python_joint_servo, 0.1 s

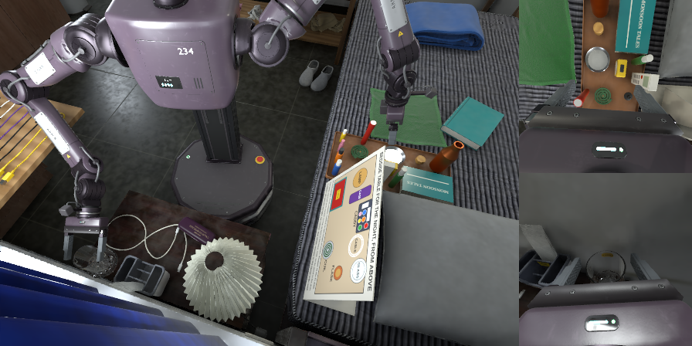R joints 10 66 -65 102 34 -23 -117, 517 -323 127, 91 1 -42, 1 -100 0, 92. L joints 30 142 -98 116 -18 6 -30, 66 654 253, 7 28 -96, 97 -26 0, 110. Torso joints 508. Base. Camera 697 243 973, -51 -4 -86, -5 100 -1
right.servo_j([0.180, 1.159, -1.136, 1.786, 0.601, -0.403, -2.039])
right.gripper.move(0.092)
left.servo_j([0.520, 2.484, -1.706, 2.024, -0.312, 0.110, -0.522])
left.gripper.move(0.110)
torso.move(0.508)
base.move(0.000, 0.000, 0.000)

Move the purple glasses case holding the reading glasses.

right.servo_j([0.183, 1.192, -1.127, 1.827, 0.588, -0.423, -2.030])
